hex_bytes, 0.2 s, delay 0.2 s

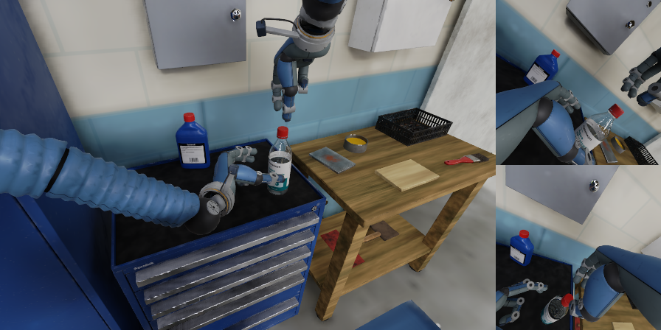R 110 291 700, 0 100 0, -6 0 100, 46, tips 26 39 198, 42 111 199, 11 112 199, -18 64 106. L 49 473 659, 80 30 52, 55 1 -84, 126, tips 27 1 199, 42 -151 200, 11 -151 200, -18 -65 106. Camera 1563, 0 58 82, 100 0 0

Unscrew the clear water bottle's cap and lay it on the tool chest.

8028018E88008007FFB808057CF8108008118067FD8048108008048207FC80490B8018008005CB8007C18037FF843806800829800800800800
